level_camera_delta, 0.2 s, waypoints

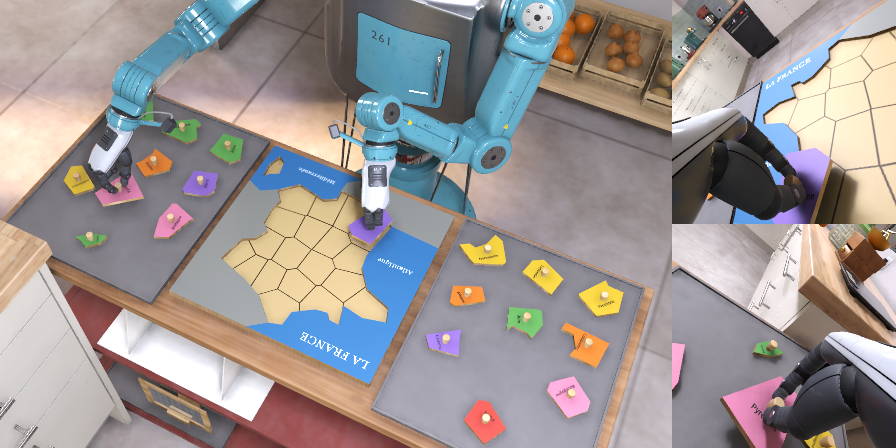R -423 1213 960, 0 100 0, -69 0 -72, 2, tips 15 35 125, 16 59 126, 7 45 62. L 83 1218 879, 2 100 -1, -2 1 100, 3, tips 15 -33 124, 16 -57 126, 7 -45 63. Base. Camera 1281, 1 81 58, 100 -1 0

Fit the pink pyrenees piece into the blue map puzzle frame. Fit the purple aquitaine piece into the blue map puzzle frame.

R500501500501500501499t500508497i501491497m500500500 L497512504500500500497t501493499i501507498m500500500 B500501500
